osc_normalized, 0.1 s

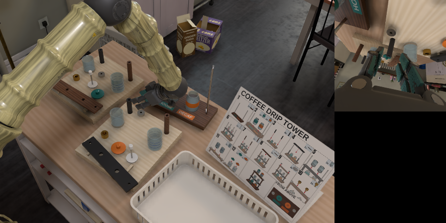R 718 -397 1016, 17 68 -71, -97 24 0, 44. Base. Camera -210 -840 2089, 63 22 -75, 35 -94 2

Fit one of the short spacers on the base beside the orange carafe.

[0.002, 0.005, -0.008, 0.000, 0.000, 0.000, 0.22, 0.000, 0.000, 0.000]
